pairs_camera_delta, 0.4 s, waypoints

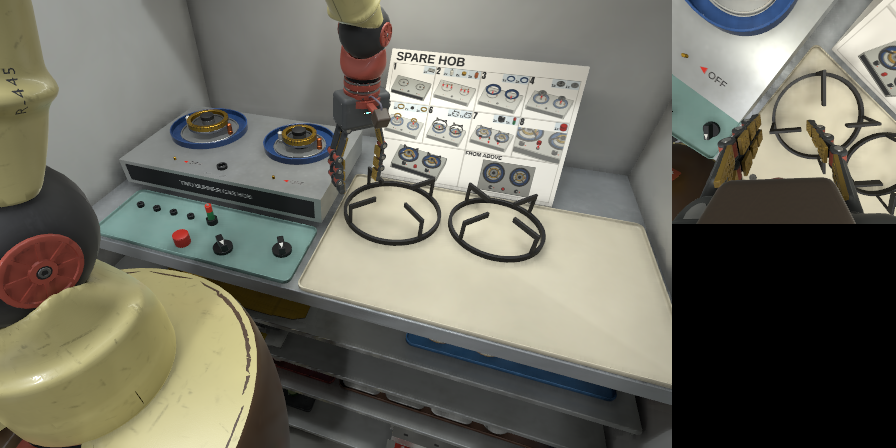R 44 -97 811, 0 75 66, 92 -26 30, 73. Base. Camera 1381, -1 -75 -66

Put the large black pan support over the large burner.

position x=+10 y=+21 z=+0 rotation rx=-0.7 ry=+0.3 rz=-0.7 | base forward=+0 left=+0 turn_left=+0.0
